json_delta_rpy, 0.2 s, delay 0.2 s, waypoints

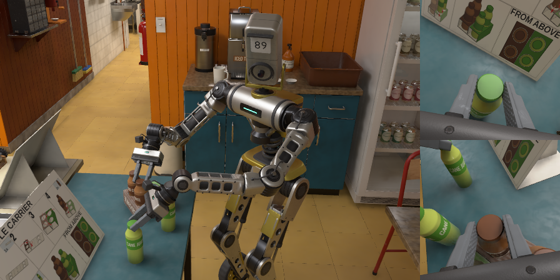R 561 -119 953, 64 43 -64, 57 -82 1, 35. L 711 85 949, 69 -33 -64, -43 -90 0, 35. Base. Camera 1194 1021 1744, -58 -68 -44, -76 65 1

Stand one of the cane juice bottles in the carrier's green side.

{"right": {"position": {"x": -6.6, "y": -5.5, "z": 9.7}, "rotation": {"roll": -0.2, "pitch": 0.5, "yaw": -0.3}, "grip": 0.59}, "left": {"position": {"x": -8.4, "y": -14.0, "z": 49.5}, "rotation": {"roll": -0.3, "pitch": 0.2, "yaw": -0.2}, "grip": 0.00}, "base": {"forward": 0.1, "left": 0.0, "turn_left": 0.0}}
